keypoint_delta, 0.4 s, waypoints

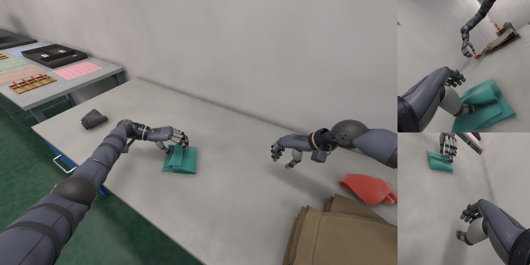R 296 486 388, 0 100 0, -64 0 77, 29, tips 15 25 124, 21 68 125, 4 69 125, -13 69 122, -28 71 109. L -85 531 485, 61 79 -4, -79 61 5, 65, tips 15 -5 125, 21 -87 127, 4 -85 126, -14 -87 123, -30 -87 110. Base. Head 0 42. Camera 1388, 0 67 74, 100 0 0

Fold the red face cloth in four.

R500500500503500497498500504t500500500i500501500m500500500r500500500l500500500 L498488500482508501503501500t500505499i500494499m500492499r501494498l502493498 B500500500
